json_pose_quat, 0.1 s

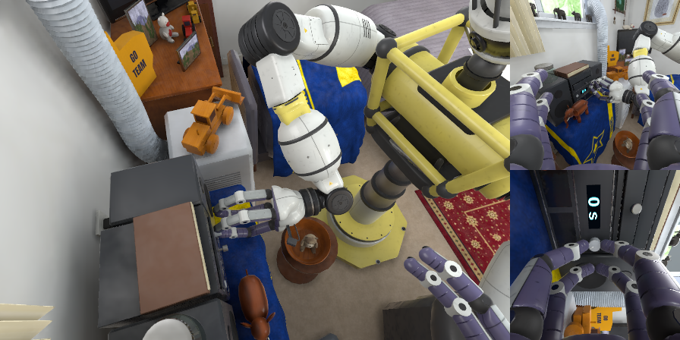R 771 -40 116, 97 -25 -2, 2 -1 100, 23, tips 30 -25 234, 29 24 234, -29 13 231, -29 -14 231. L 586 329 352, 42 -90 -7, -90 -42 -7, 202, tips 29 117 235, 29 -117 234, -29 -117 234, -29 117 234. Camera 779 228 832, -20 -46 -87, -90 44 -2
{"right": {"position": [0.771, -0.040, 0.116], "rotation": [0.551, 0.565, 0.437, 0.431], "gripper": 0.023, "thumb": [0.030, -0.025, 0.234], "index": [0.029, 0.024, 0.234], "middle": [-0.029, 0.013, 0.231], "ring": [-0.029, -0.014, 0.231]}, "left": {"position": [0.586, 0.329, 0.352], "rotation": [0.344, 0.603, -0.414, 0.589], "gripper": 0.202, "thumb": [0.029, 0.117, 0.235], "index": [0.029, -0.117, 0.234], "middle": [-0.029, -0.117, 0.234], "ring": [-0.029, 0.117, 0.234]}}

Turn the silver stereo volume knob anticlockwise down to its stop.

{"right": {"position": [0.773, -0.038, 0.127], "rotation": [0.633, 0.464, 0.530, 0.320], "gripper": 0.008, "thumb": [0.029, -0.018, 0.232], "index": [0.029, 0.013, 0.231], "middle": [-0.029, 0.014, 0.231]}, "left": {"position": [0.587, 0.329, 0.352]}}
